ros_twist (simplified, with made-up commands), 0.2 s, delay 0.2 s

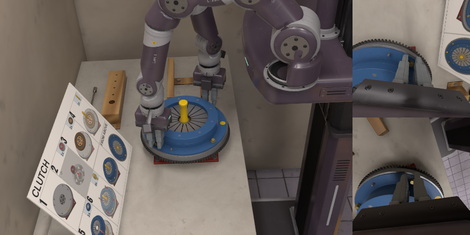R 244 -76 87, -1 0 -100, -96 29 1, 16. L 414 108 87, 1 0 -100, 96 -29 1, 16. Base. Camera 298 1097 1023, 4 -76 -65, -100 0 -6

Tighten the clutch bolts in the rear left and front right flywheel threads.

right_twist: {linear: {x: -0.017, y: 0.007, z: -0.004}, angular: {x: 0.00, y: -0.03, z: -1.97}}
right_gripper: {position: 0.000}
left_twist: {linear: {x: 0.016, y: -0.007, z: 0.000}, angular: {x: 0.03, y: 0.00, z: -1.97}}
left_gripper: {position: 0.000}
cmd_vel: {linear: {x: 0.000, y: 0.000}, angular: {z: 0.00}}
